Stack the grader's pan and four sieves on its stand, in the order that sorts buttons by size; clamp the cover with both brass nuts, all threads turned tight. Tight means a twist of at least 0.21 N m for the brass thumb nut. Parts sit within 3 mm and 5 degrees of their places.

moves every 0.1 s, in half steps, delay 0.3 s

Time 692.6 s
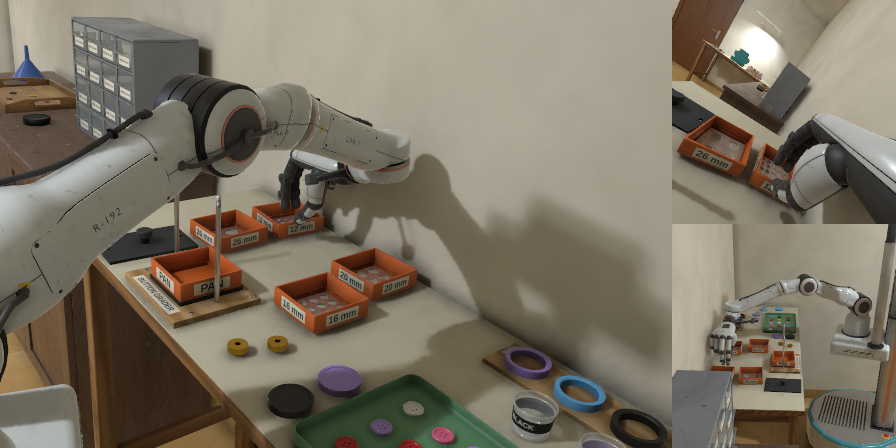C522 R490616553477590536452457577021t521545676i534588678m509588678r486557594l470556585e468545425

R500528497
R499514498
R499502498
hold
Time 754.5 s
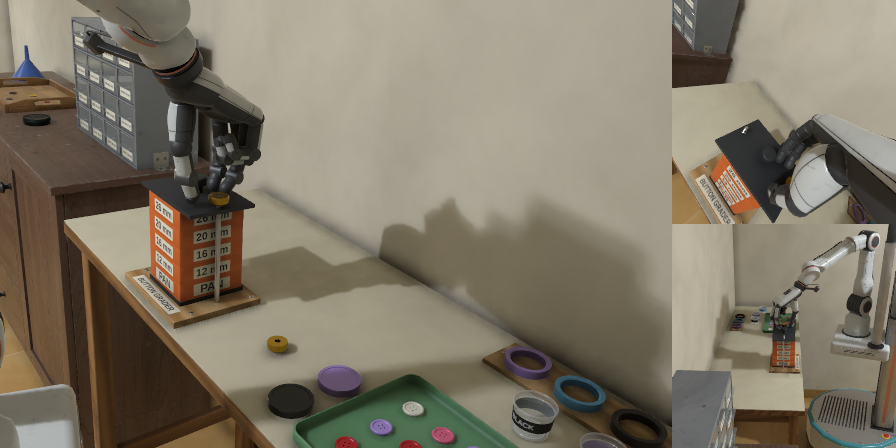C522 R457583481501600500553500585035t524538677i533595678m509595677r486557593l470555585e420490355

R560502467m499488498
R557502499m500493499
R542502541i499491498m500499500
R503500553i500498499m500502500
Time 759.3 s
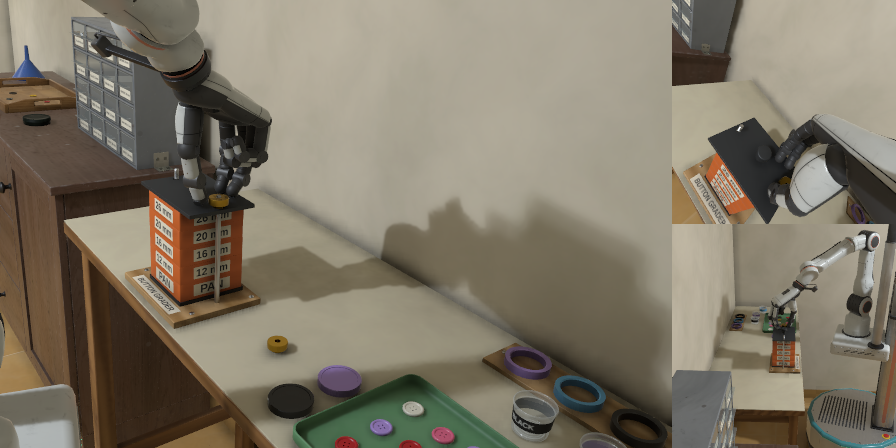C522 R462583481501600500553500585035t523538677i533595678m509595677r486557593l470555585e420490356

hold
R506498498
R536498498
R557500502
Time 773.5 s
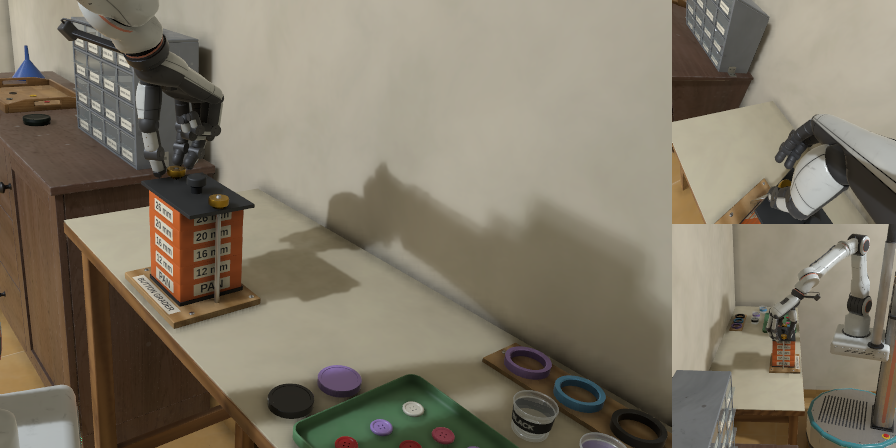C522 R437583511500600500544500590038t521536677i533595678m509595678r486557594l470555584e422493379

R562502463m499493498
R564502471m499488497
R556502507i498491499m500493498
R538502546t499500500i498490498m500499500
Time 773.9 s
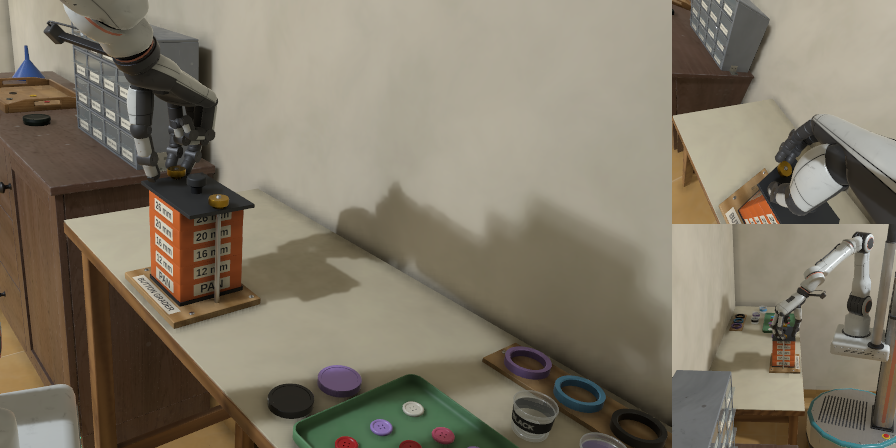C522 R438582502501600502544498590040t523539677i534595678m510605680r486557594l470555584e422491370

R497502555i500497499m500501500
R459500539i500501500
R441496528m500501500
R433498521t511505499
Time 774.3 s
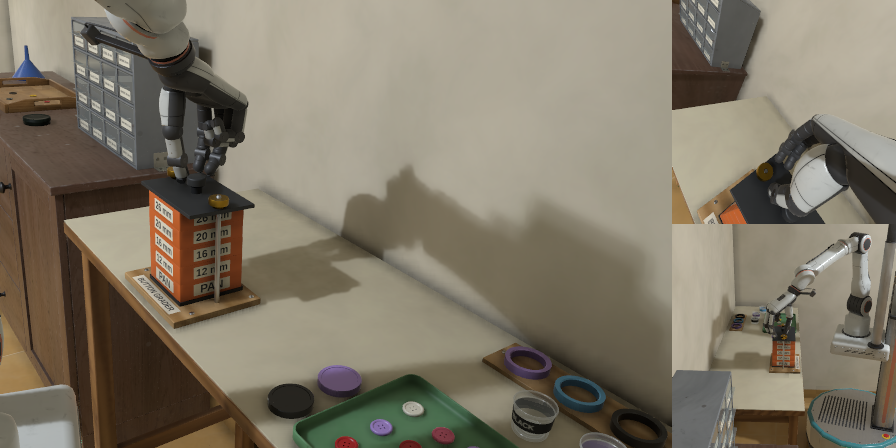C522 R449583506499600500545500590034t521538677i533594678m509594678r486557594l470555584e423491374

R443496491t513513499
R464498450t505508499
R505496441t500501500
R542498456t498499500
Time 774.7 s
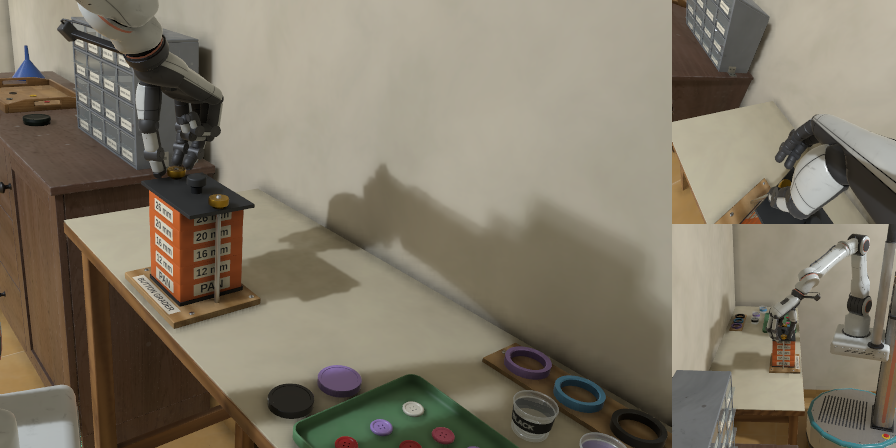C522 R437583511500600500544500590038t521536677i534595678m509595678r486557594l470555584e422493379

R565502463
R567502472t498499500m499487497
R558504506i498492499m500491498
R537502545i498490498m500499500
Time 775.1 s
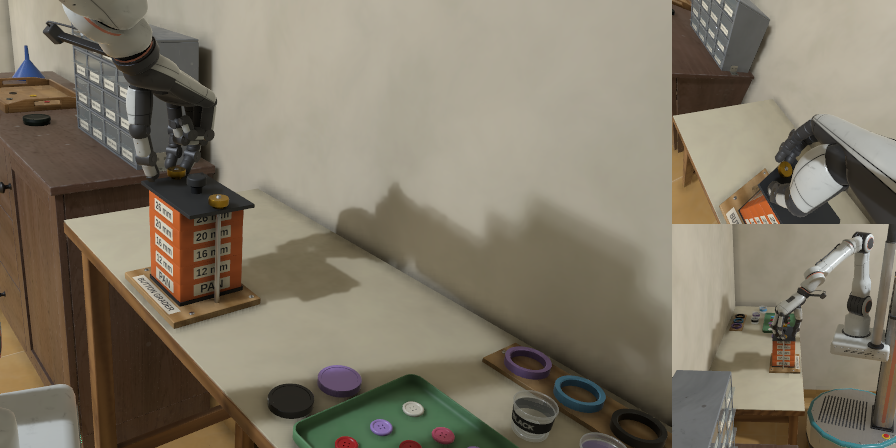C522 R437582502501600502544498590040t523539676i534595678m510605680r486557594l470555584e421491370

R497500555i500497499m500502500
R459500542i500501500
R440496531
R431498522t511505500
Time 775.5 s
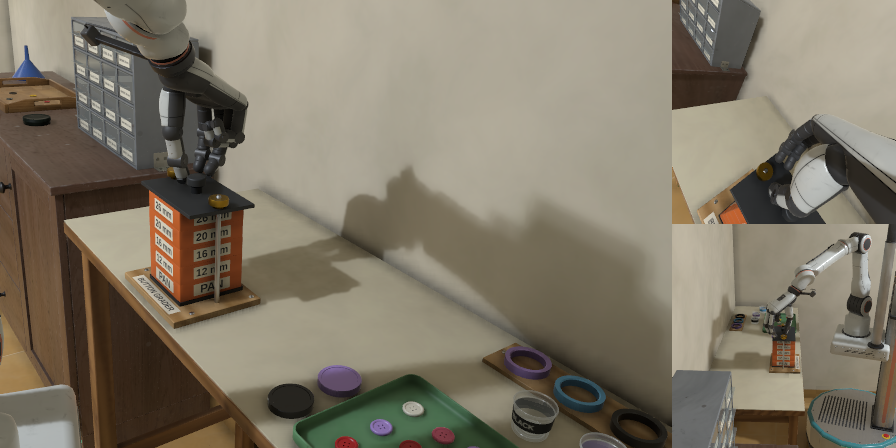C522 R449583504500600501544500590034t521538676i533595678m509592677r486557594l470555584e423491374

R441498489t514513499
R464500450t506508499
R507496440t500501500
R543496454t497499501
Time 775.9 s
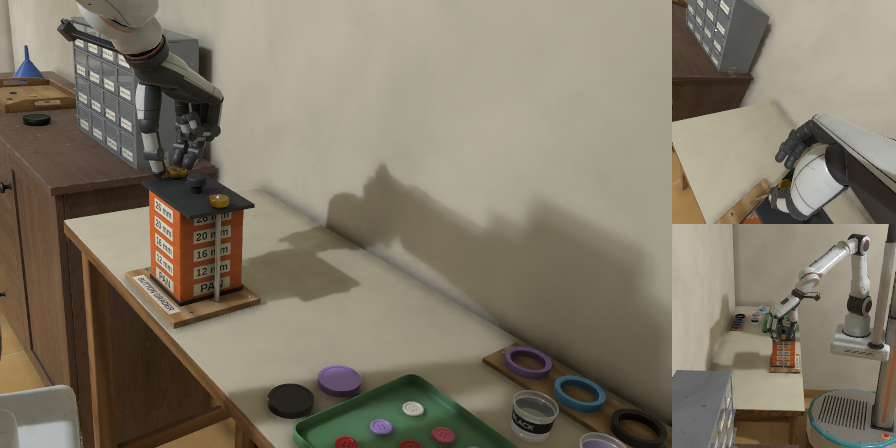C522 R437583511500600500544500590038t521536677i533595678m509595677r486557594l470555584e422493379

R565502463
R565502470m498488497
R558504506i498492499m499491498
R535502546i498490498m500499500
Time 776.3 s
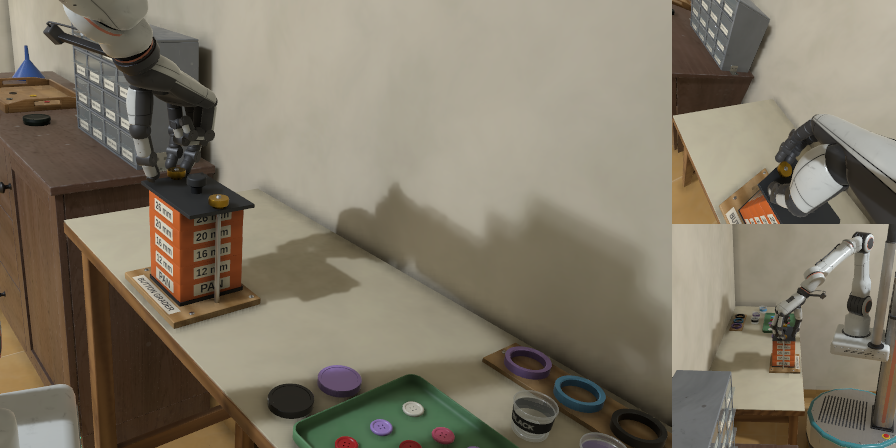C522 R439582501500600502544498590042t522538677i534599679m510604680r486557594l470555584e422491370

R497500555i500497500
R460500540i501500500m501503501
R439496529i501501500
R437498523t511505499i500501500m500501500
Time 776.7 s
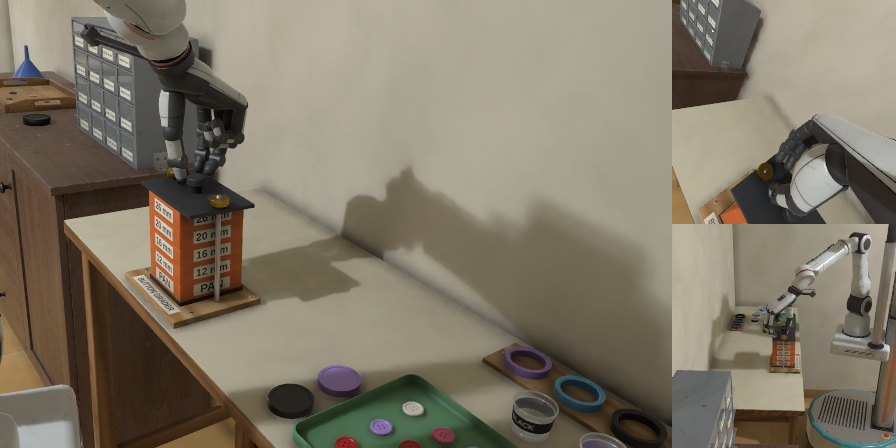C522 R449583504500600501544500590034t521538677i533595678m508592677r486557594l470555584e423491374

R477498493t514513499
R520500454
R524496456t500501500
R509496483t497499500
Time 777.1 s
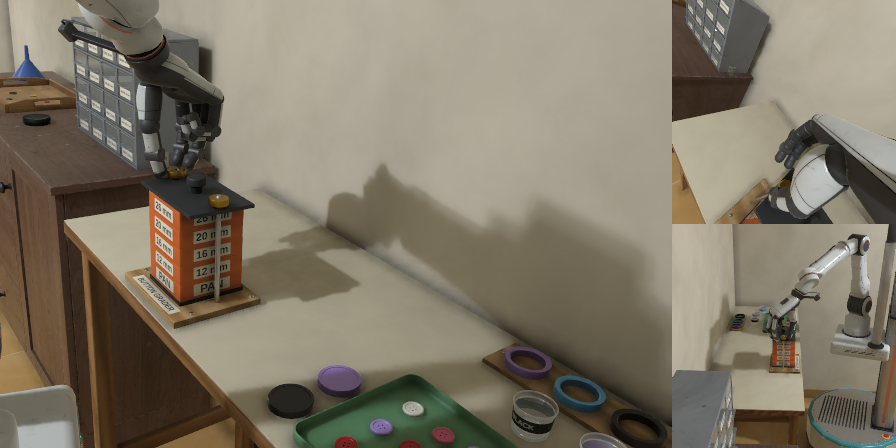C522 R439583511500600500544500590041t519532677i534594678m509595678r486557594l470555584e422493379

Rt497498500
hold
R506498498
R534498502
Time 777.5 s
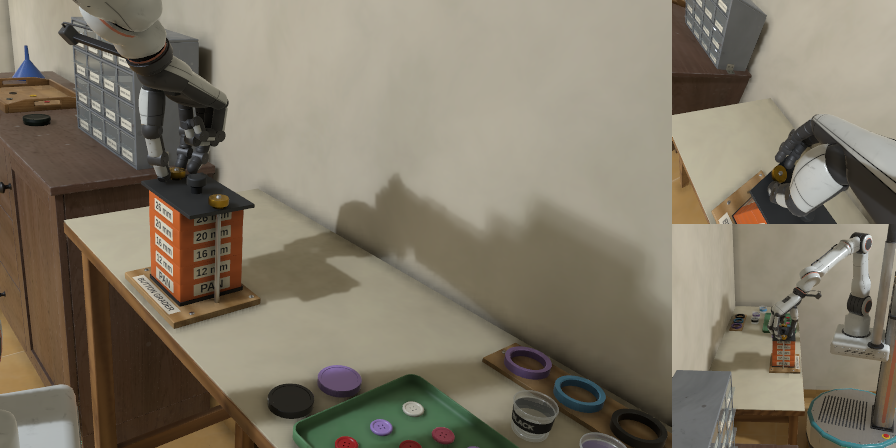C522 R441583505500600501544499590035t522539676i534595678m509595678r486557594l470555584e422491373

R556498507
R521500517
R468500527
R437498530
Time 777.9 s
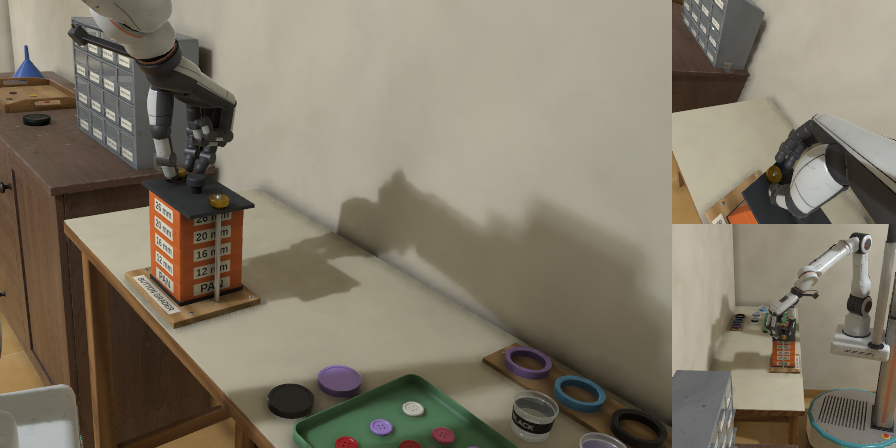C522 R446583505500600500545500590037t521537677i534595678m509595678r486557594l470555584e423491374

R431498522t510506500
R441496489t512514499
R463498448
R505496441t500501500
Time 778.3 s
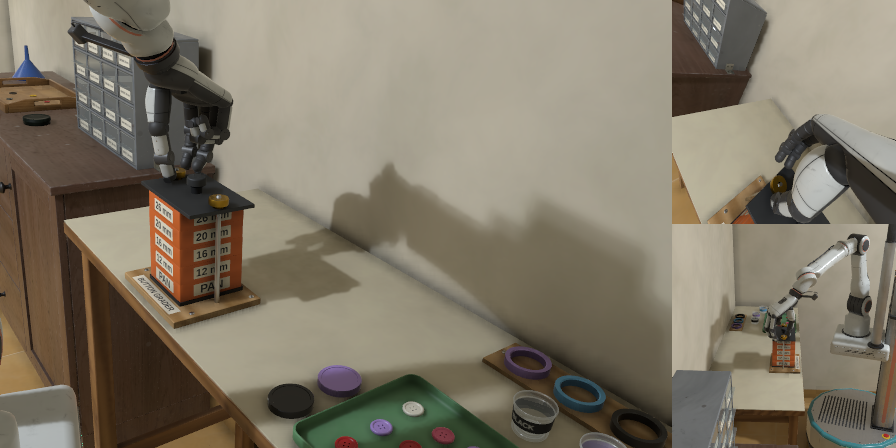C522 R440583510500600500544500590046t516527677i534595678m509595678r486557594l470555584e423492379

R542498456t498498500
R562502463m499493498
R564502471t499499500m499488497
R558502506m499492498
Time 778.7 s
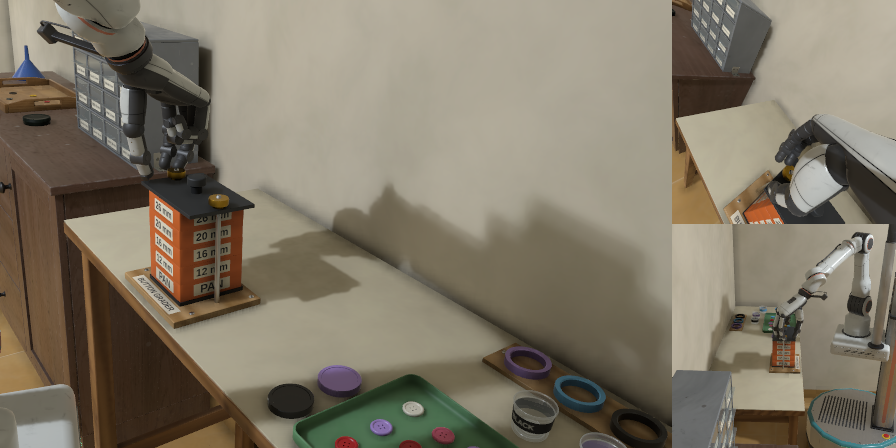C522 R436583503501600502544498590039t523539676i534595678m510604680r486557594l470555584e421491372

R537502545i498490498m500499500
R496500554i499497499
R459500542i500499500m500502501
R439496529i500501500
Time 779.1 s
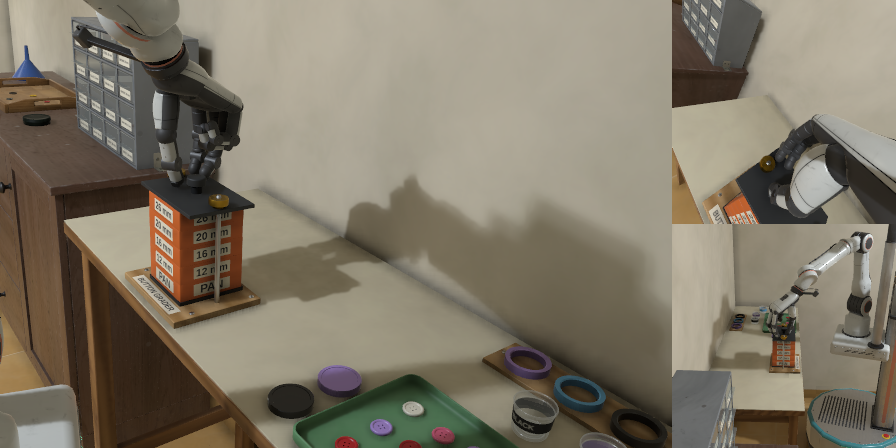C522 R448583501500600501544499590036t522538676i534596678m509593677r486557594l470555584e423491370

R437498523t510504500
R474496492t516511500i500501500
R514496456t510512499
R523496457t501502500
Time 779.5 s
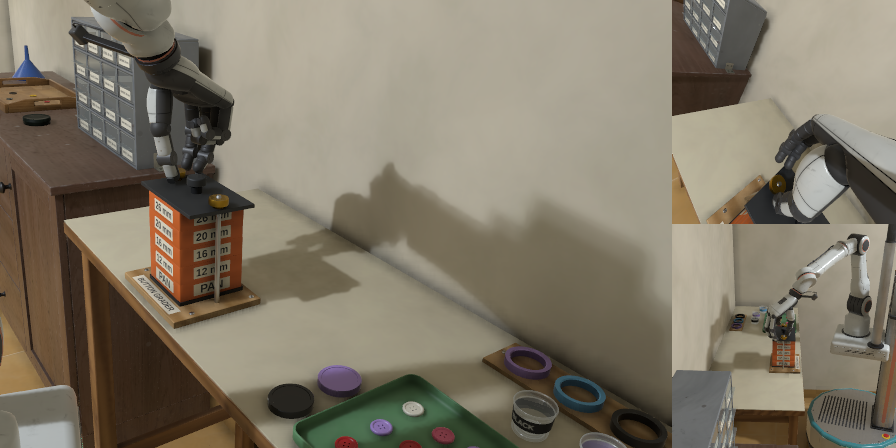C522 R441584510500600499544501590046t510527677i533594678m509595678r486557594l470555584e423492379

Rt498499500
Rt497498500
Rt498499500
Rt499502500i500498500m500497500
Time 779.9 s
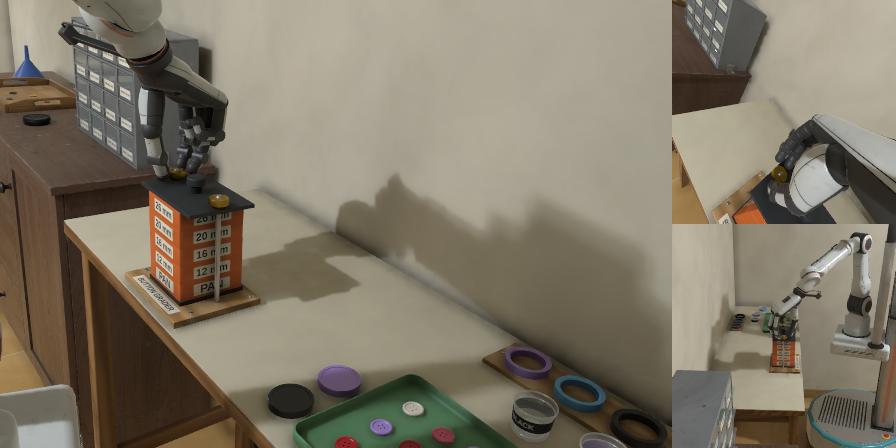C522 R441583505500600501544499590034t524539676i533595678m509595678r486557594l470555584e422491373

R500500497t499504500i500496500m500495500
R500502497m500495500
R499502498t500504500i500496500m500495500
Rt500504500i500496500m500495500
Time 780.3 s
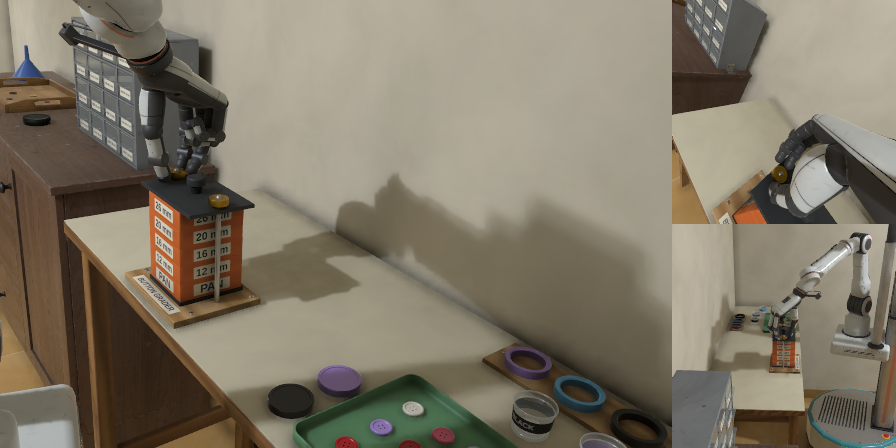C522 R441583505500600500545500590033t522539676i533594678m509593678r486557594l470555584e422491374

R500500497i500496500m500495500
R500500497500502500500t500499500i500496500m500500499
R499500496500516500500i500496500
R499500496500532500500t500506499i500499500m500496499
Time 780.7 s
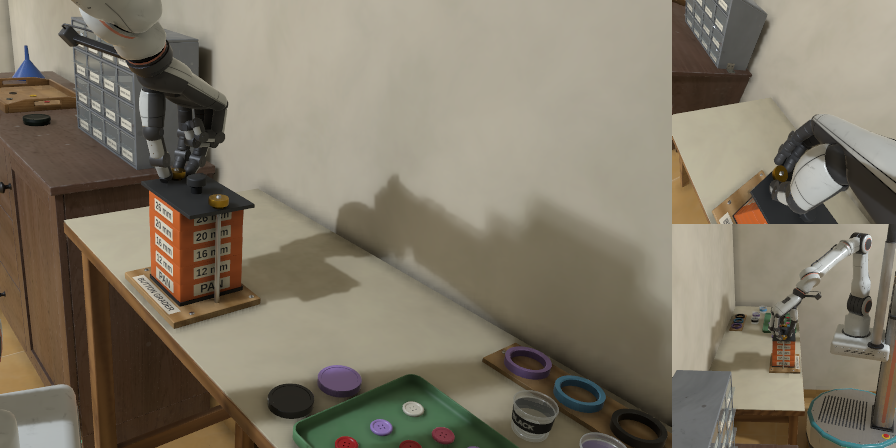C522 R441584505500600500545500590024t521543677i533589678m509588678r486557594l470555584e422491374

R499500496500538500500t502518495i499493497m500489496r500500497l500501497
R498500497499538498500t503529491i498487495m499484494r500500496l501501496
R498500497499538498500t504531489i497485495m499482493r500500496
R499500498500538500500i497486495r500500496l501501496
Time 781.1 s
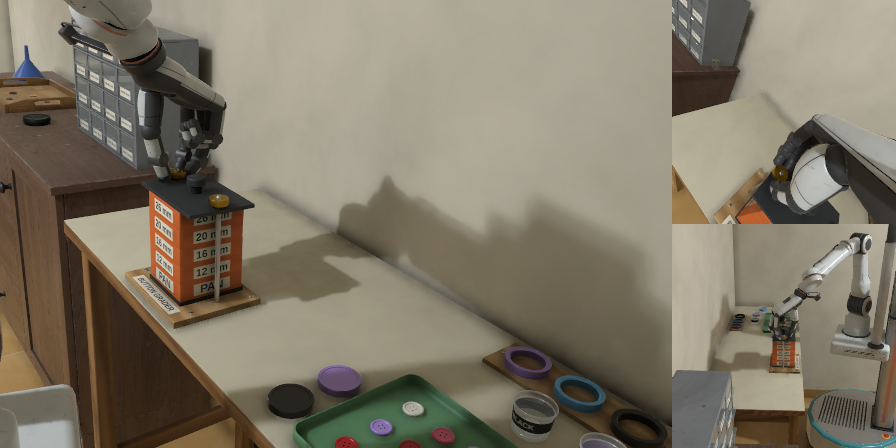C522 R441584505500600501558500581022t521544676i534587678m509588678r486557594l470555584e422491375

R500500497498538501500m499482492r500500496
R500500497497538500500r500501496l501501497
R499500498499538498500t505526491i498488496m500484493r500501496l500501497
R500500497499538498500t505527491i498487496m500483493r500501496l500501497
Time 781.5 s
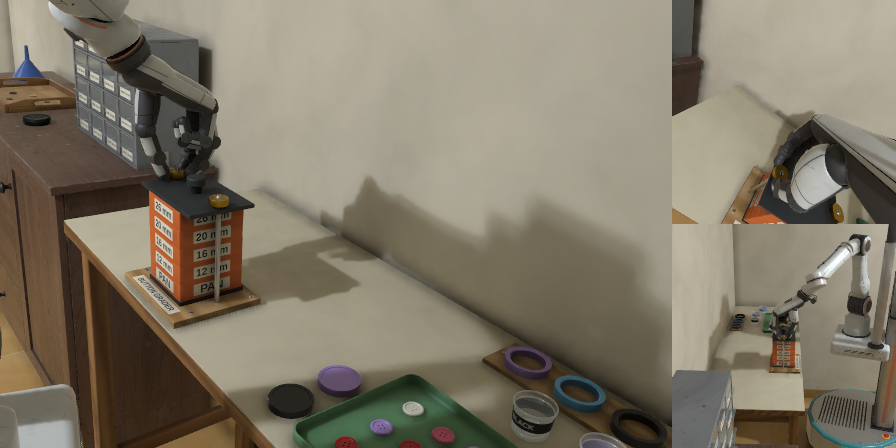C522 R441584505500600501579499561019t520546676i534586677m509588678r486557588l470556579e420493379

R500500497498538501500t505529489i497487495m500482492r500501496l500501497
R499500498498538501500r500501497l500501497
R499500498497538500500r499501497
R498500497497536500500
